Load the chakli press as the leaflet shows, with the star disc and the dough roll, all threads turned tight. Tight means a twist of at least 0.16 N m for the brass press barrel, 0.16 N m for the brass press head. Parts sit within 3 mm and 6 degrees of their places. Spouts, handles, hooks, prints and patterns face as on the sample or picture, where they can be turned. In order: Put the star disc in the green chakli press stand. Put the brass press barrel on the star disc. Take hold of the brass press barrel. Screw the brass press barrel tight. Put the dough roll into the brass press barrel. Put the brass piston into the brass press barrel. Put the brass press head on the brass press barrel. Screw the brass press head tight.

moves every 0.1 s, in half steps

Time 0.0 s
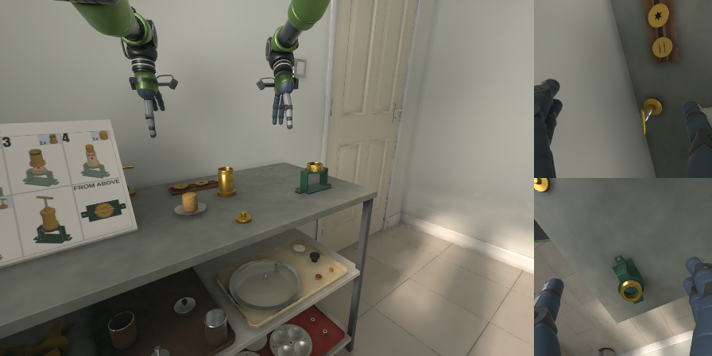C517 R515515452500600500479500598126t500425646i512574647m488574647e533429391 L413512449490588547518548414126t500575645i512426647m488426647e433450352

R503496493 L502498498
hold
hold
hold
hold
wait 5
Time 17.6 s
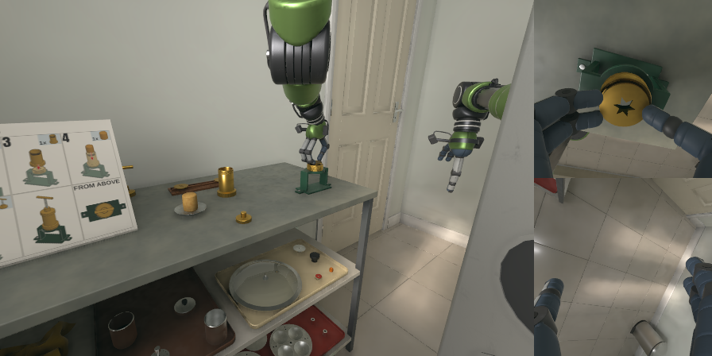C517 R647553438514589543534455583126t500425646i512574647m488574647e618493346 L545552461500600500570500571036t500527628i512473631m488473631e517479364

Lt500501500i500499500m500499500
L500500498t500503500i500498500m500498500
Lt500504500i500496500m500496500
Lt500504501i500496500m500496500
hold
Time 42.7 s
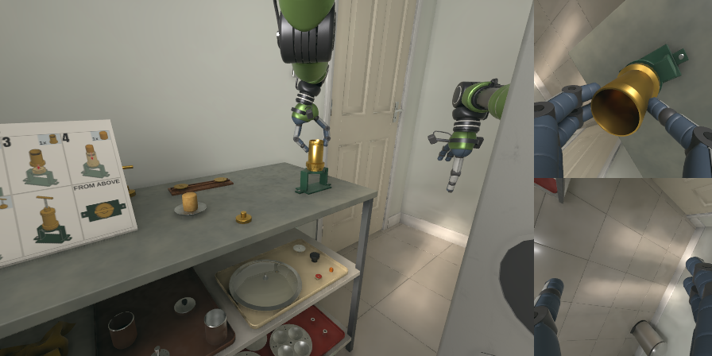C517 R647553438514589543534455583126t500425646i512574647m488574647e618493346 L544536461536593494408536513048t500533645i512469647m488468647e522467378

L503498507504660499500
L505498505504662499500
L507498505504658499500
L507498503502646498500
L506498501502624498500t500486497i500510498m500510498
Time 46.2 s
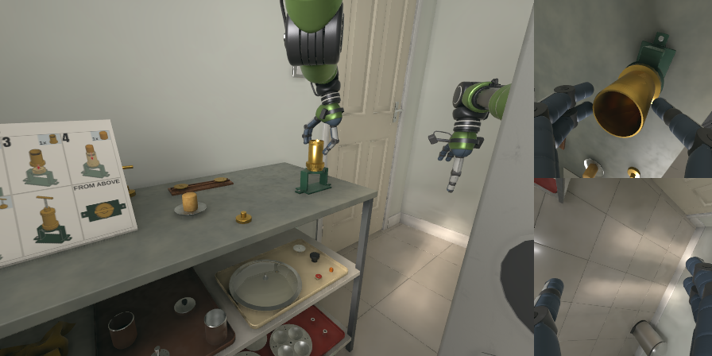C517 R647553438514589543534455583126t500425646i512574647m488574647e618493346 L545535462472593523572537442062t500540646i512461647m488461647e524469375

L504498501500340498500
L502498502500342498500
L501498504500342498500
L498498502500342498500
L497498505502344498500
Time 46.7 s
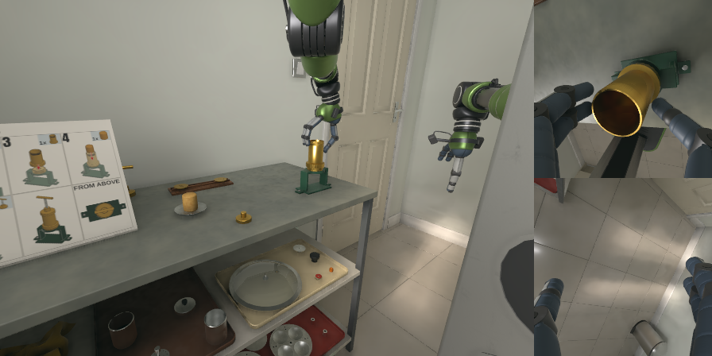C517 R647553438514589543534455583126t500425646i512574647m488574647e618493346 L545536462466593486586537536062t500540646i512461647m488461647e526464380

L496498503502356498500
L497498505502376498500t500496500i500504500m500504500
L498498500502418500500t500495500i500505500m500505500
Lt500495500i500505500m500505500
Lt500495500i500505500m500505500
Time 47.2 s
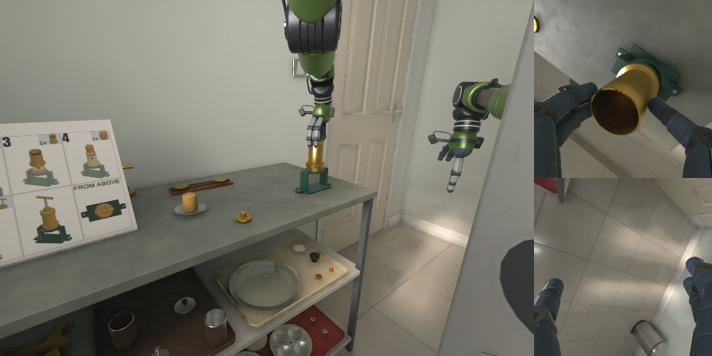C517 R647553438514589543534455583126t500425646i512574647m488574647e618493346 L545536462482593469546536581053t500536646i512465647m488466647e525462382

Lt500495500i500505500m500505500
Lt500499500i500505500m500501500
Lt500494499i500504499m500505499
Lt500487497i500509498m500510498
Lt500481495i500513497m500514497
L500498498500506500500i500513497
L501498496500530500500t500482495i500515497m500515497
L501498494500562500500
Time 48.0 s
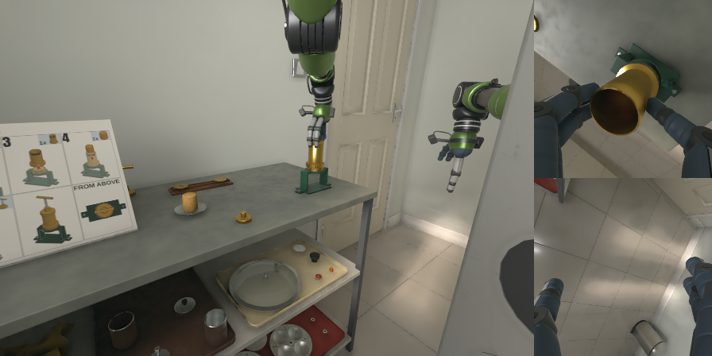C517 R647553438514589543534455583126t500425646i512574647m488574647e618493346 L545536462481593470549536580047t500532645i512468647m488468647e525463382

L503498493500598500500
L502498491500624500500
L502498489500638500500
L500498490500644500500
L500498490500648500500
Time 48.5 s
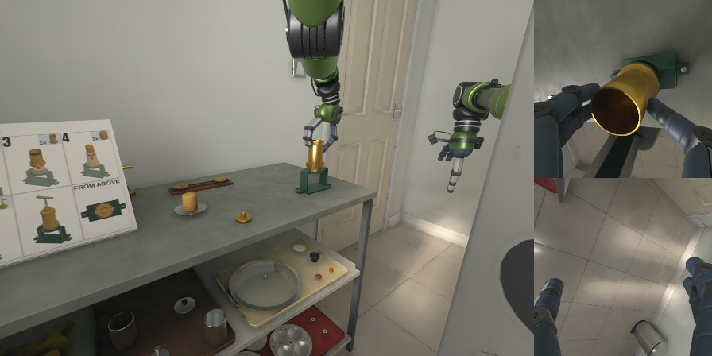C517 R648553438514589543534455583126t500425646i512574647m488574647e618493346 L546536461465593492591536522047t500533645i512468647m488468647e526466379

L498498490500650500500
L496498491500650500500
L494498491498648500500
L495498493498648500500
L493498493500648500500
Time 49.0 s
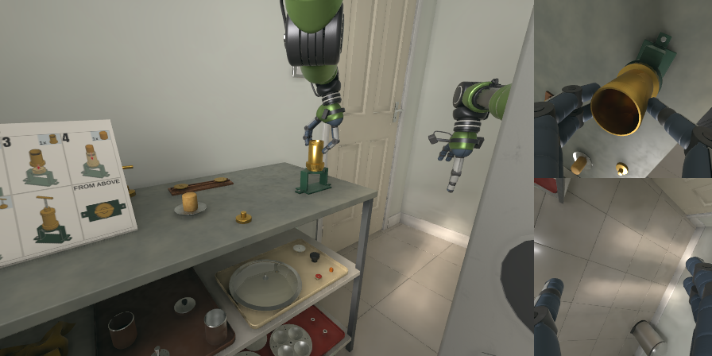C517 R647553438514589543534455582126t500425646i512574647m488574647e618493346 L546536461475593526567536435047t500533645i512469647m488469647e524470375

L491498496500648500500
L491498496500648502500
L491498498500648502500
L492498500500650502500
L492498501502650502500
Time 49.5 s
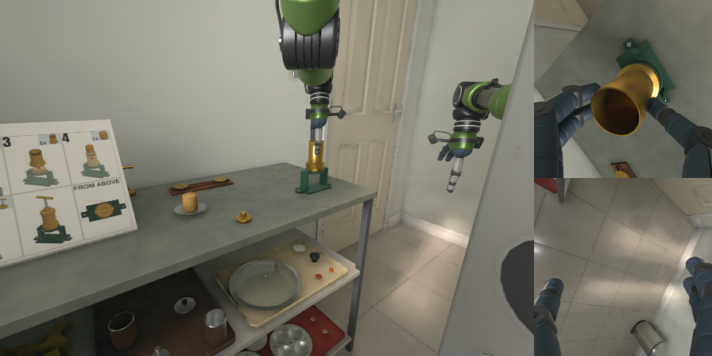C517 R647553438514589543534455583126t500425646i512574647m488574647e618493346 L545536460509593535480536409047t500533645i512469647m488469647e522471373

L493498503502650502500
L493498505502650502500
L495498505502650502500
L495498507502650502500
L497498507502650502500
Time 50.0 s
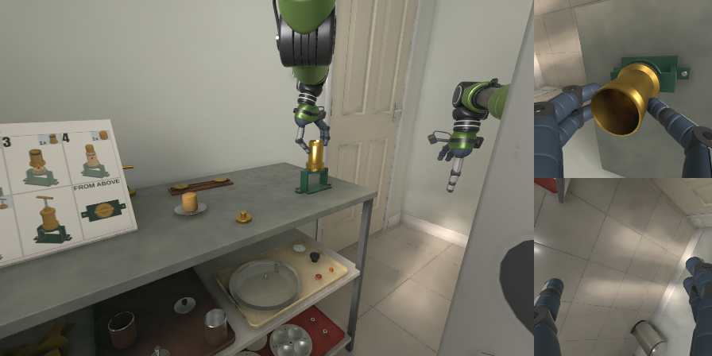C517 R647553438514589543534455583126t500425646i512574647m488574647e618493346 L544536461535593511412536468047t500533645i512469647m488469647e521469376

L499498506502650502500
L501498506504648499500
L501498506504636499500
L503498506504620499500
L503498504504606499500
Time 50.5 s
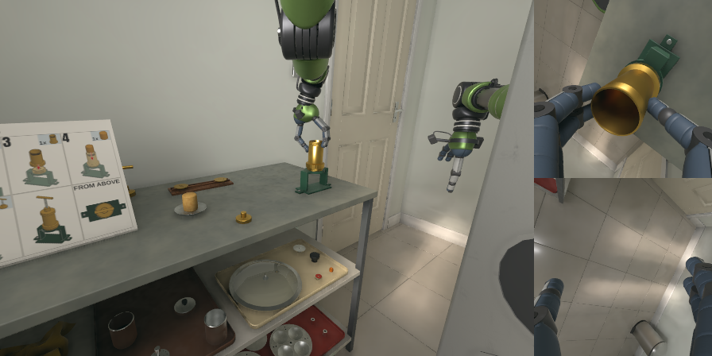C517 R647553438514589543534455583126t500425646i512574647m488574647e618493346 L544536462529593479424536553047t500533645i512469647m488469647e522465380

L505498503502594500500
L504498501502584500500
L504498501502574498500
L502498502502564498500
L502498500502558498500
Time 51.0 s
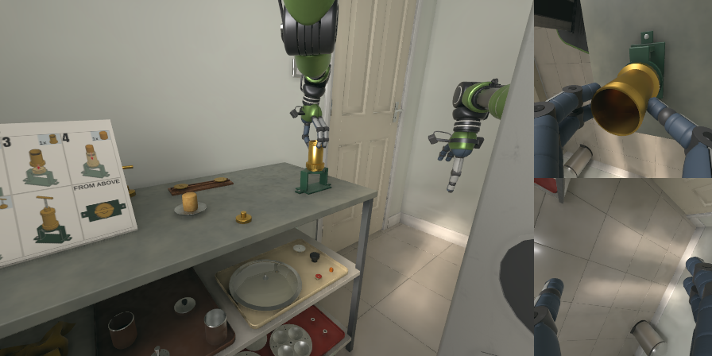C517 R647553438514589543534455583126t500425646i512574647m488574647e618493346 L545536462513593467464536586047t500533645i512469647m488469647e523463382

L502498500502552498500
L502498500500546498500
L502498500500538498500
L502498500500528498500
L500498498500522500500
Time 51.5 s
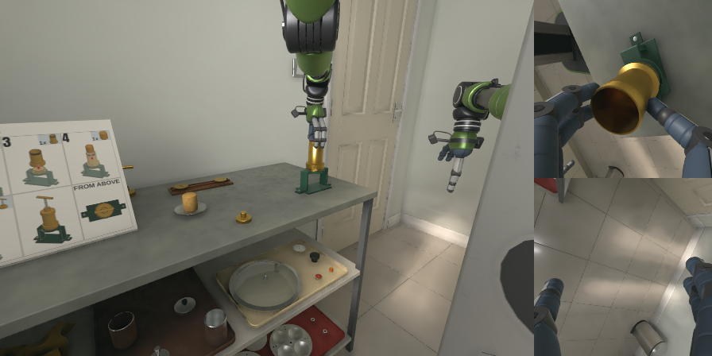C517 R647553438514589543534455582126t500425646i512574647m488574647e618493346 L545536462504593465490536593047t500532644i512468647m488469647e524462383

L497498496500494500500
hold
hold
hold
hold
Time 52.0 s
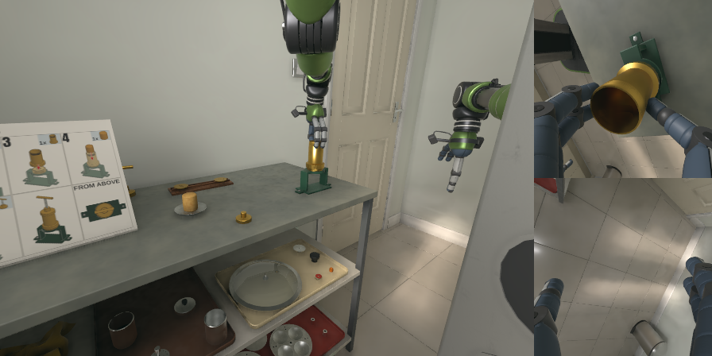C517 R647553438514589543534455583126t500425646i512574647m488574647e618493346 L545536462504594465487535593046t500532644i512468647m488469647e524463382

L497498496500504498500t500491498i500509498m500507498
Lt500499500i500501500m500501500
Lt500501500i500499500m500499500
L497494496498496500500t500502500i500497500m500498500
L497476496498482500500t500503500i500496500m500497500
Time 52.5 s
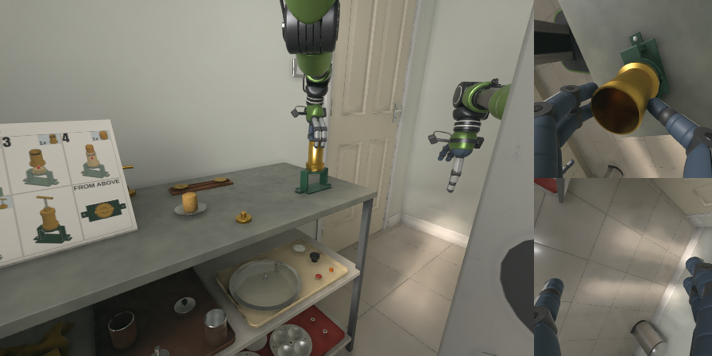C517 R647553438514589543534455583126t500425646i512574647m488574647e618493346 L545536462505593465488536593051t500535644i512465647m488467647e524463382

L495450497500464500500t500506500i500494500m500493500
L491420496500442500500t500506501i500496500
L482404489500426500500t500501501i500501500m500501500
L453412476502434502500t500493500i500506499m500507499
L420436456507452505500t500497501i500503500m500503500
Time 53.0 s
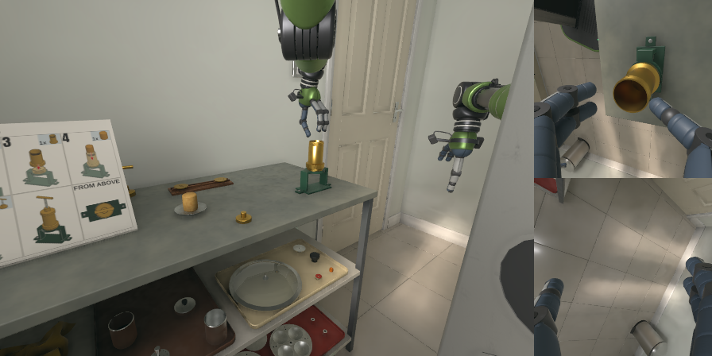C517 R647553438514589543534455583126t500425646i512574647m488574647e618493346 L541521461517594470453535581053t500536645i512465647m488466646e522466379

L387462440509472506500t500497500i500503500m500502500
L362480426512482508500t500491498i500508499m500507499
L348488419512484508500t500496500i500503500m500503500
L344492416512484510500t500501500i500500499m500499500
L344492416512484510500t500504501i500497500m500497501
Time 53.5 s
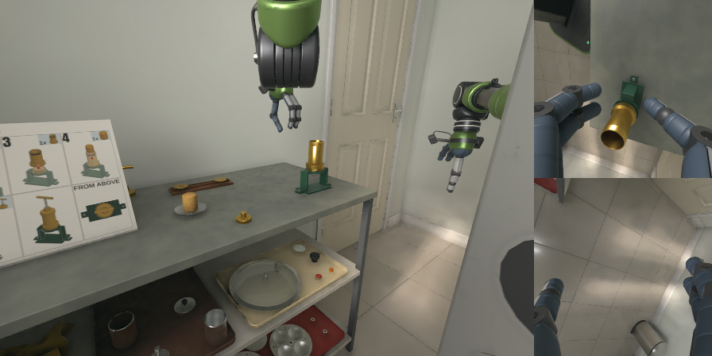C517 R647553438514589543534455583126t500425646i512574647m488574647e618493346 L514517447516597481440525576047t500532645i512468646m488468646e511480362

L344494416510482512500
L344494418510480512500m500499500
L344494418510478512500
L344494418510478512500
L344494416510478512500
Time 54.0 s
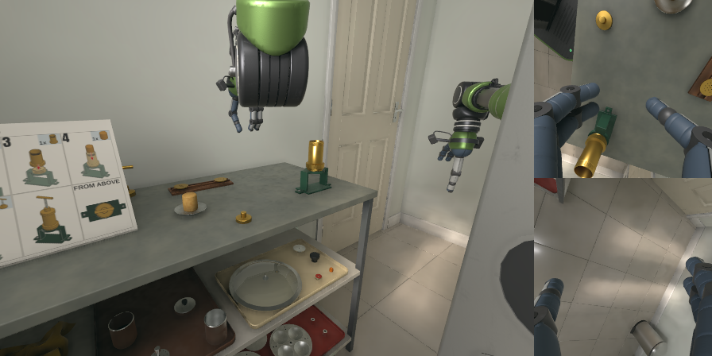C517 R647553438514589543534455582126t500425646i512574647m488574647e618493346 L483516431511599490429514569050t500534645i512467646m488467647e503488345

L344494416510476512500
L344494418510474512500
L353494422509472515500
L364494428508474513500
L391494441506478511500
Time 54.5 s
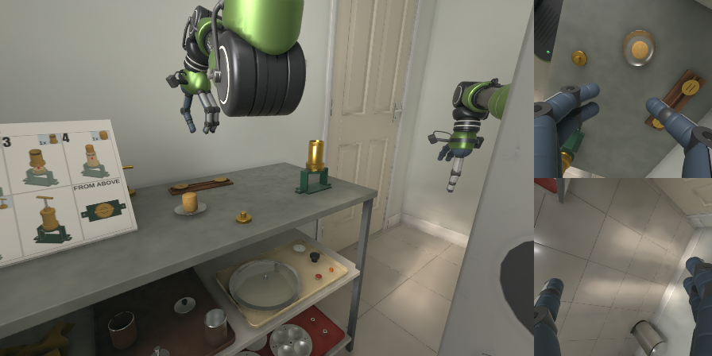C517 R647553438514589543534455582126t500425646i512574647m488574647e618493346 L454515416504600498417504556050t500534645i512467646m488467647e499491334

L418496456504484509500
L452496472
L475498486
hold
hold
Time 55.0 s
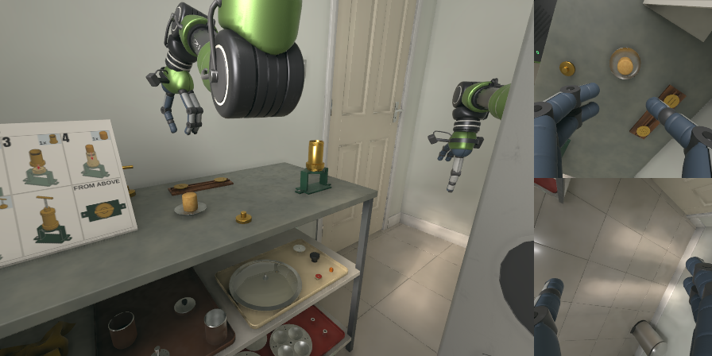C517 R647553438514589543534455582126t500425646i512574647m488574647e618493346 L446515412500600499414501551050t500534645i512467646m488467647e498491332

hold
hold
hold
L502498498
L504500499
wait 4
R500502498 L502502498
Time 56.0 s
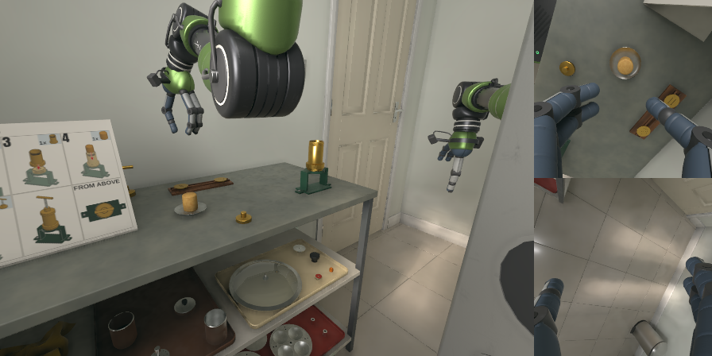C517 R647553438514589543534455582126t500425646i512574647m488574647e618493346 L446515412500600499414501551050t500534645i512467646m488467647e498491332

R500510498e500512502 L502510498e500512500
R500524498e500526502 L500524498e500526500
R500542498e500542502 L500542498e500542500
R500556498e500550502 L500556498e500552498
R500564498e500556502 L500564498e502556498
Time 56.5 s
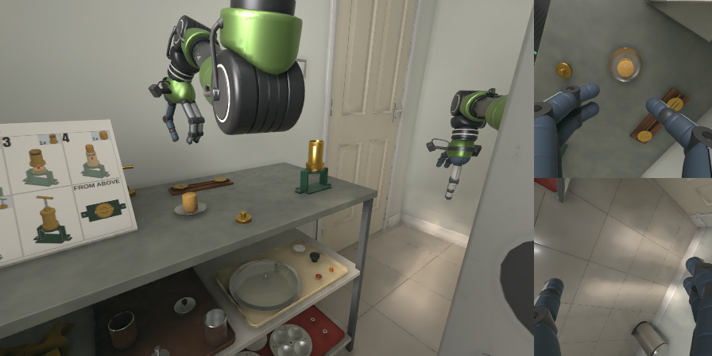C517 R647560438514589543534455583126t500425646i512574647m488574647e618498346 L446522412500600499414501551050t500534645i512467646m488467647e499496332

R502564498e500556502 L500564498e502558498
R502560498e500556502 L500560498e500558498
R502558498e500556502 L502558498e500556500
R500552500e500556502 L502554498e500556500
R500552500e500556502 L502552498e500556500
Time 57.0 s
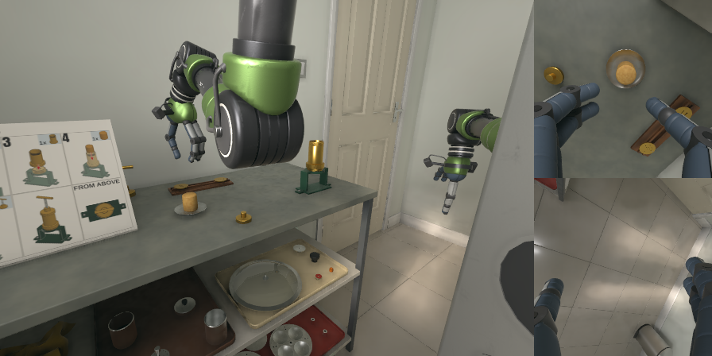C517 R647572438514589543534455583126t500425646i512574647m488574647e618509346 L446534412500600499414501551050t500534645i512467646m488467647e499507331

R500552500e500556502 L500552498e498556502
R500556498e500556502 L500554498e500556500
R500554498e500556500 L500554498e498556502
R500554498e500556500 L500554498e500556500
R500554498e500556502 L500556498e500556500
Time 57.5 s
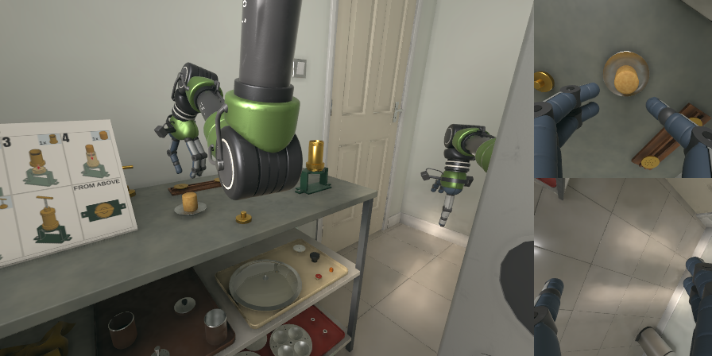C517 R647583438514589543534455582126t500425646i512574647m488574647e618520346 L446545412500600499414501551050t500534645i512467646m488467647e499519331

R500552498e500556502 L500552498e500556502
R502544498e500556502 L500544498e499556504
R502530498e500546500 L500530498e497544505
hold
R500506498
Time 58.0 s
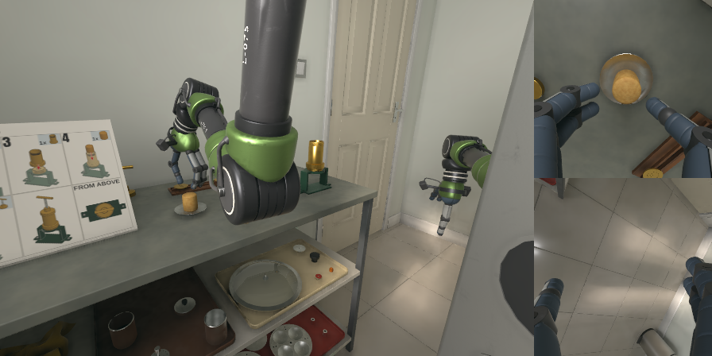C517 R647590438514589543534455582126t500425646i512574647m488574647e618530346 L446552412500600499414501551050t500534645i512467646m488467647e498528332

hold
hold
L498514502
L495528507502500502500
L496544509
L497552505
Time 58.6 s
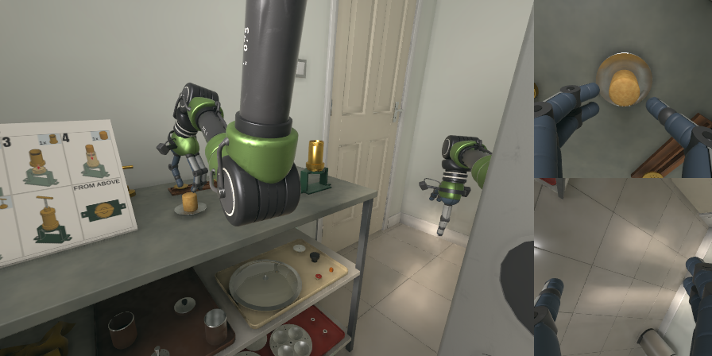C517 R647590438514589543534455582126t500425646i512574647m488574647e618530346 L445556413500600500414500551050t500534645i512467646m488467647e499529332

L498550502
L500540500
L500526498
L500514498t500496500i500504500m500504500
L500506498t500495500m500505500
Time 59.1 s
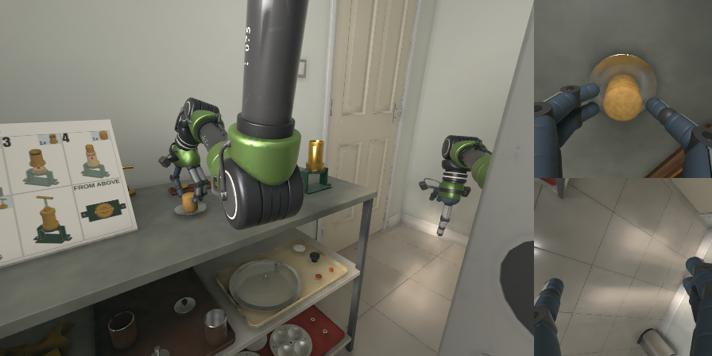C517 R647590438514589543534455582126t500425646i512574647m488574647e618530346 L445563413500600500414500551048t500533645i512468646m488467647e500529330

Lt500495500i500505500m500505500
Lt500495500i500504500m500505500
Lt500495500i500504500m500505500
Lt500495500i500504500m500505500
Lt500499500i500504500m500505500
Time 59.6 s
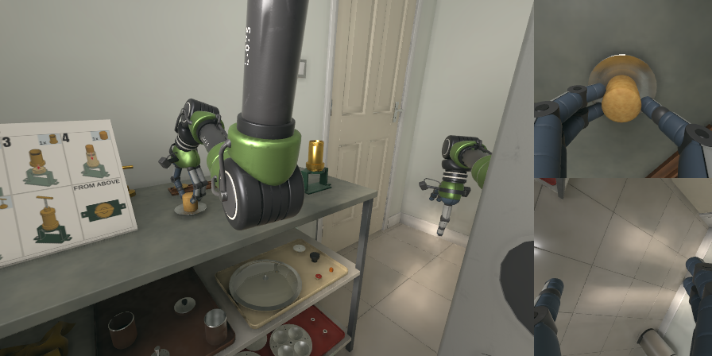C517 R647590438514589543534455582126t500425646i512574647m488574647e618530346 L445564413500600500414500551035t500526646i512474646m488475647e500529330

Lt500501500i500504500m500499500
Lt500496499i500501500m500502499
Lt500493498i500501499m500503499
Lt500494498
Lt500496499
Lt500497500i500502500
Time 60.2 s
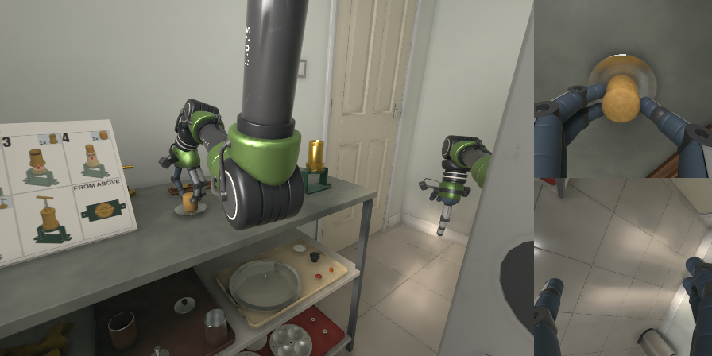C517 R647590438514589543534455583126t500425646i512574647m488574647e618530346 L445564413500600500414500551033t500525645i512474646m488475647e500529330

hold
hold
hold
L502476500
L509454502t500497499
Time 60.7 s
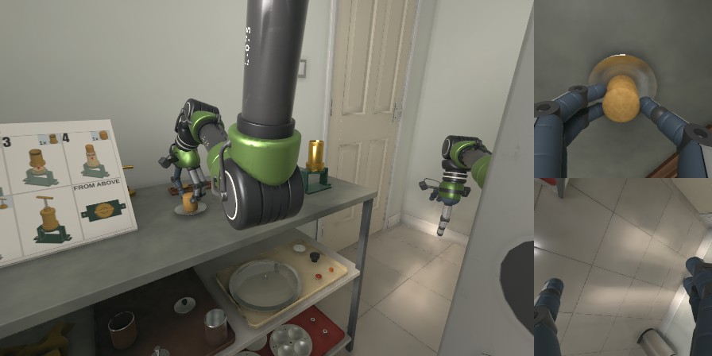C517 R647590438514589543534455582126t500425646i512574647m488574647e618530346 L445563413500600500414500551033t500525646i512475646m488475647e500529330

L536428516500506500500t500496499i500503499m500504499
L567416530500514500500
L602416546500522500500i500504499
L625422556500528500500m500504499
L638428563500530498500
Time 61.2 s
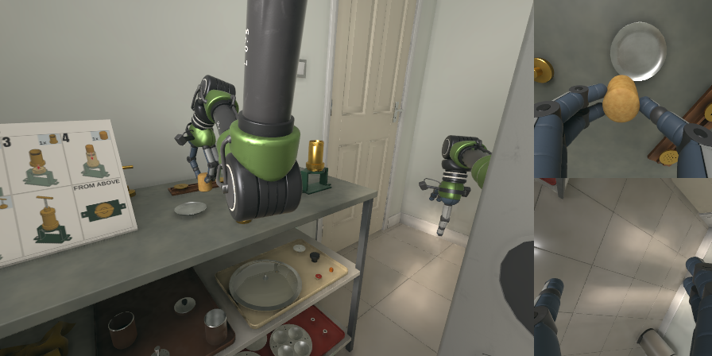C517 R647590438514589543534455582126t500425646i512574647m488574647e618530346 L458549420499600500419499559032t500524645i512475646m488475646e500528335

L645430566500530498500
L647432566500530498500
L649432566500530498500
L647432566500530498500
L647432566500528498500
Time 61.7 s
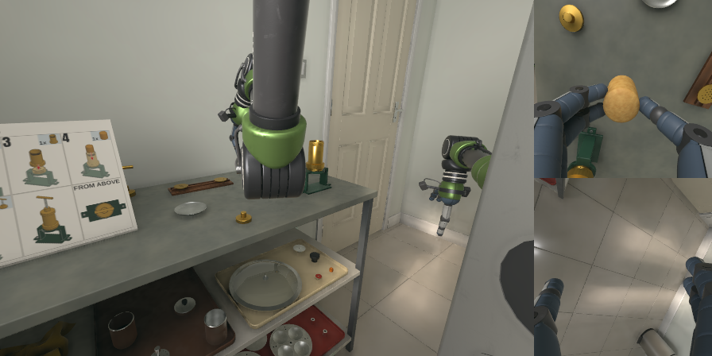C517 R647590438514589543534455583126t500425646i512574647m488574647e618530346 L487535434500600500433500574031t500524645i512476646m488476646e505525347

L647430566502526500500
L647430566502526500500
L647430566502524500500
L647432566500524498500
L647432566500522498500
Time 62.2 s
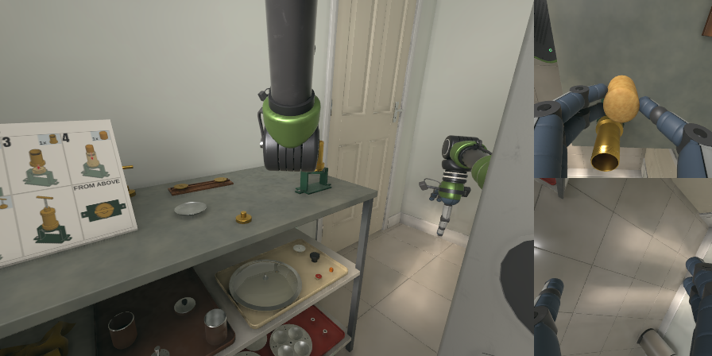C517 R647590438514589543534455583126t500425646i512574647m488574647e618530346 L516522447499600500447499585031t500524645i512476646m488476646e515517363

L645432566500520498500
L638444561502518500500
L627460555502516500500
L593492539
L555518522
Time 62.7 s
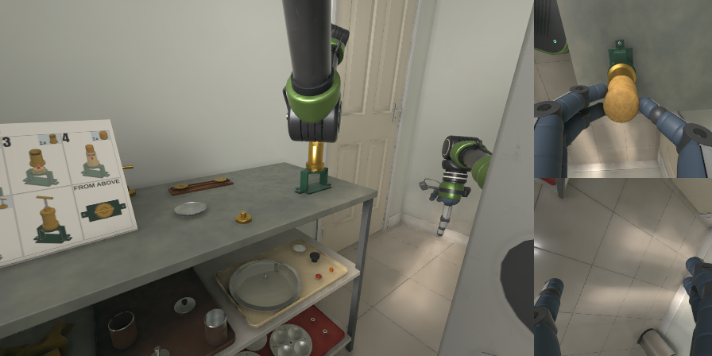C517 R647591438514589543534455583126t500425646i512574647m488574647e618530346 L542513460499600500458499591031t500524645i512476646m488476646e527505376

L524524508
hold
hold
hold
L498500498
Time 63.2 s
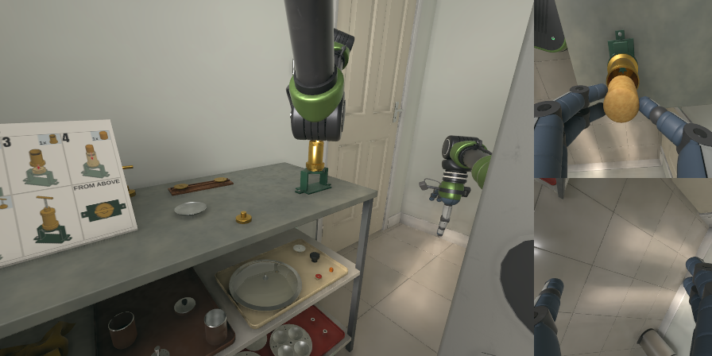C517 R647590438514589543534455583126t500425646i512574647m488574647e618530346 L545516461500600501458499591031t500524645i512476646m488476646e528506375

hold
L498502498
L495512497
L495524497
L495532497
L497536496
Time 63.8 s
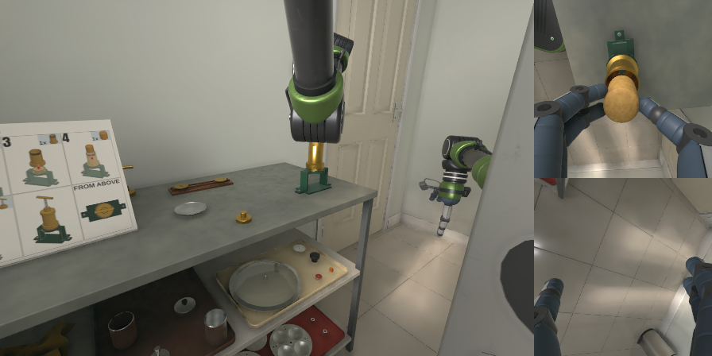C517 R647590438514589543534455583126t500425646i512574647m488574647e618530346 L545519461500600501458499591031t500524645i512476646m488476646e528507374

L498536498
L498534498
L498534498
L499532496i500502500m500502500
L499522496t500499500i500501500m500501500
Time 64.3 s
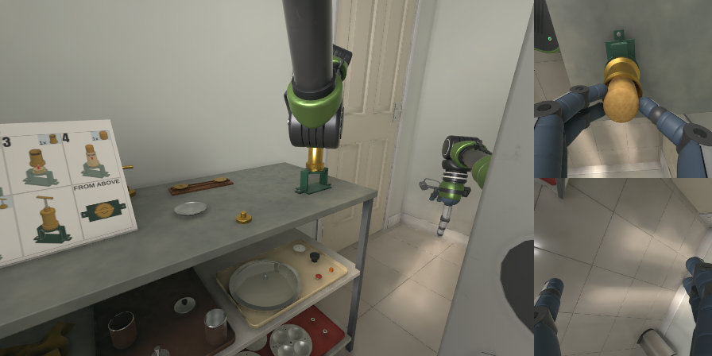C517 R647590438514589543534455583126t500425646i512574647m488574647e618530346 L545527462500600500458499591031t500524645i512476646m488476646e527509372

Lt500501500i500499500m500499500
Lt500503500i500498500m500498500
Lt500504500i500496500m500496500
Lt500504500i500495500m500495500
L498500498t500506500i500494500m500492500
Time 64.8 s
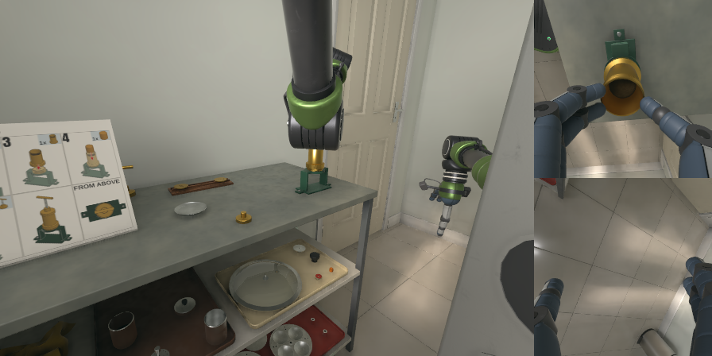C517 R647590438514589543534455583126t500425646i512574647m488574647e618530346 L545528461500600500458499591038t500528646i512473646m488473646e527509371

Li500496500m500495500
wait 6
L497498496
hold
hold
hold
